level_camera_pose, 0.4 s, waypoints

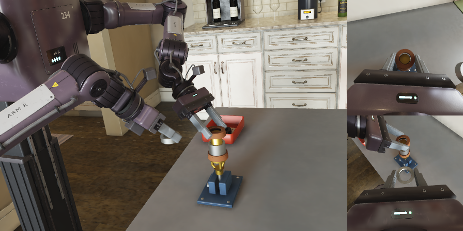R -54 349 777, 57 74 35, 52 0 -85, 47. L 63 387 853, 51 69 -52, -71 0 -70, 52. Base. Camera 582, -5 36 93, 99 13 0
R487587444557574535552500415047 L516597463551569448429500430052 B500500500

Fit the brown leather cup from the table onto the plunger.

R486587445557574535552500415036 L516603463551569448429500430049
